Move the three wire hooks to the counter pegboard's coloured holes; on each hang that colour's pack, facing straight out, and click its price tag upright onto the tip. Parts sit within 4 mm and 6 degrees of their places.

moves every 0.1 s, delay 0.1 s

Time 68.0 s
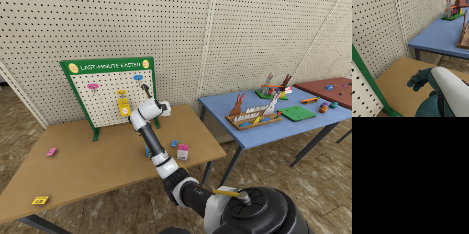C537 R479604406460571558583501555071t515504625i524590625m507590625r490540566l478539560e506619308 E459535

hold
hold
hold
hold
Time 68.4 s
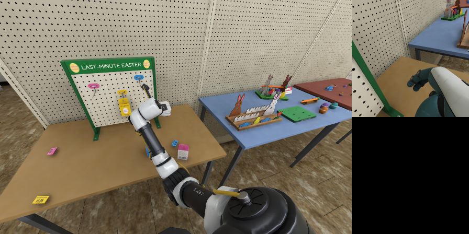C537 R480604407461571558583501555071t515504625i524590625m507590625r490540566l478539560e507619309 E459535

hold
hold
hold
E508501
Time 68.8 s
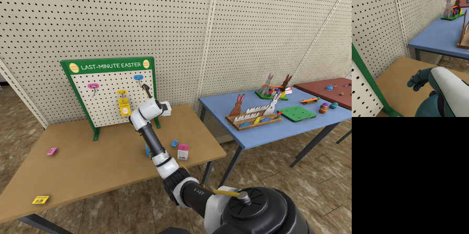C537 R480604407461571558583501555071t515504625i524590625m507590625r490540566l478539560e507619309 E459535

E531502
E561504
E584505
E586505
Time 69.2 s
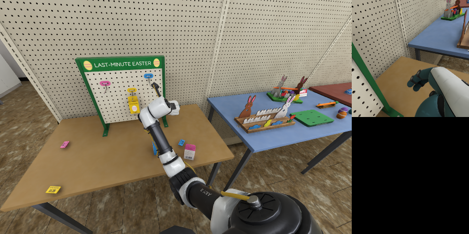C538 R506604408470571563591501542071t515504625i524590625m507590625r490540566l478539560e518619307 E468536

E565504
hold
hold
hold
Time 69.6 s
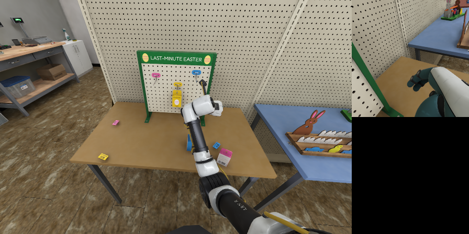C539 R552603400487571569599501517071t515504625i524590625m507590625r490540566l478539560e537619299 E483537

hold
hold
hold
R500498498500499500500t500498500i500502500m500502500
R499501495500495500500t500492500i500508500m500508500
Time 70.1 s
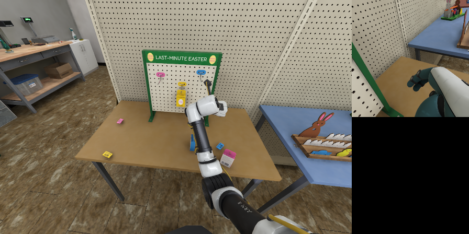C539 R554603399488571569599501516072t515503625i524590625m507591625r490540566l478539560e538619299 E484537

R498504492500490500500
R498507489500486500500
R498507488501484500500
R498507488501484500500
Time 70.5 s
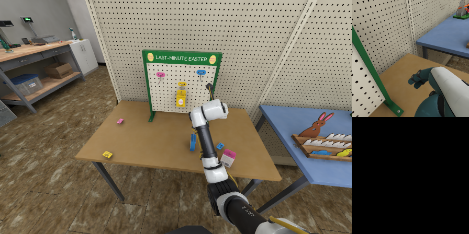C539 R553606396476571566594501533087t515496625i524598625m507598625r490540566l478539560e545623293 E484537

R497507488500484500500
R497507488500484500500
R497508488500484500500
R497508488501484500500
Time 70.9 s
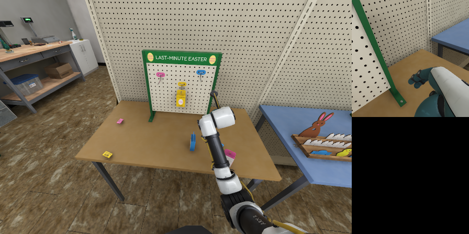C539 R551610391462571559585501553087t515496625i524598625m507598625r490540566l478539560e557626286 E484537

R497507489501483500500
R497507489500484500500
R497507489500484500500
R497507489500484500500
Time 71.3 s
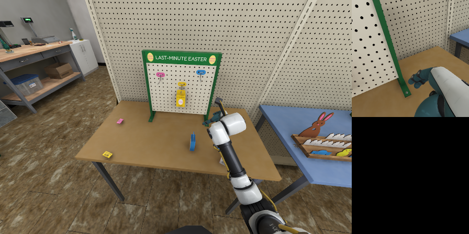C539 R549614387449571549570501571087t515496625i524598625m507598625r490540566l478539560e572625279 E484537

R497507489500484500500
R497507489500484500500
R496507488501484500500
R496507488501483500500
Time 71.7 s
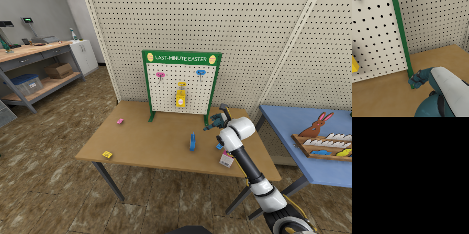C539 R548618382439571536552500586087t515496625i524598625m507598625r490540566l478539560e587619273 E484537

R496508489500484500500
R497508490500484500500
R496508490500484500500
R496507491500484500500
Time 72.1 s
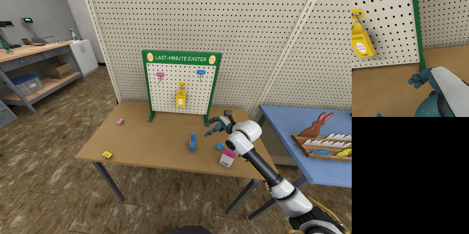C539 R546622377433571522531500595087t515496625i524598625m507598625r490540566l478539560e599610270 E484537

R496506491500485500500
R497505492500488500500
R498504494500491500500
R498502496500495500500
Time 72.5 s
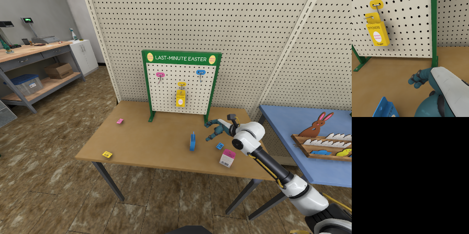C539 R545624374430571509513500599087t515496625i524598625m507598625r490540566l478539560e604604270 E484537

hold
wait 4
R499499500
hold
hold
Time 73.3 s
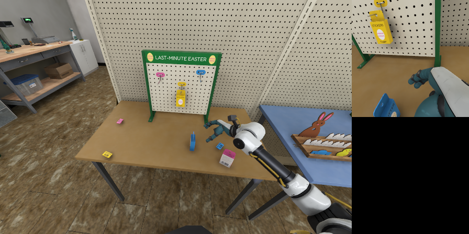C539 R545625374430571508512500599087t515496625i524598625m507598625r490540566l478539560e604604270 E484537

R499498500
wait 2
R489509500t500504500i500495500m500495500
R479518501
R474523502
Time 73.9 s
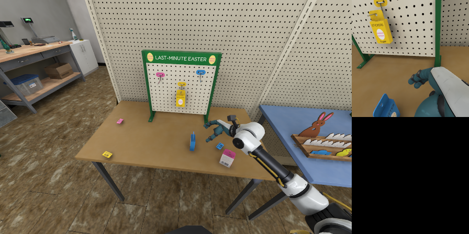C539 R542628374430570508512500599083t515498625i524595626m507596625r490540566l478539560e597612270 E484537

R476521502t500503500i500496500m500495500
R478520502t500504500i500496500m500495500
R481517501i500495500m500495500
R483515501t500503500i500496500m500495500
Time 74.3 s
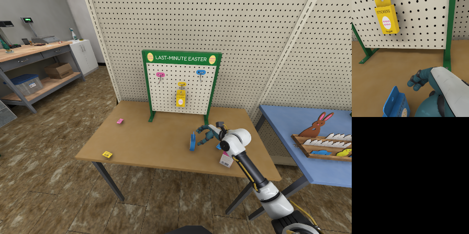C539 R533637375429570508512500599073t515502625i524590626m507590625r490540566l478539560e582623270 E484537

R484514501t500503500i500495500m500495500
R489508500t500503500i500495500m500495500
Rt500503500i500495500m500495500
Rt500504500i500495500m500495500
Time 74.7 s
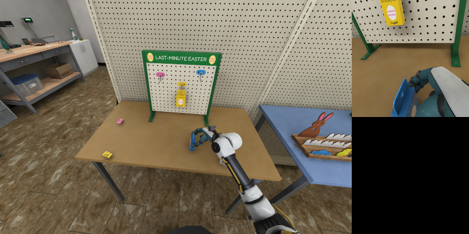C539 R528642376430571508512500599063t515505625i524584625m507584625r490540566l478539560e575627270 E484537

Ri500495500m500495500
Rt500504500i500495500m500495500
Rt500504500i500495500m500495500
Rt500499500i500495500m500495500
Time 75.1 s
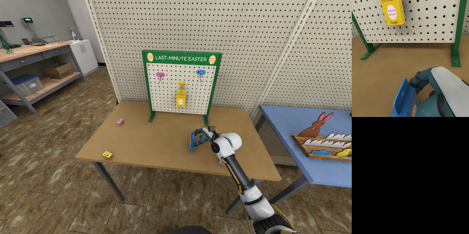C539 R528642376430571508512500599055t515509625i524578626m507578626r490540566l478539560e575627270 E484537

R499496499t500502500i500499500m500499500
R500483500t500508500i499498500m500498499r500500499l501500499
R500469501501502499500t501514499i499497499m500497498r500500497l501500497
R501462504501510499500i499496499m500495498
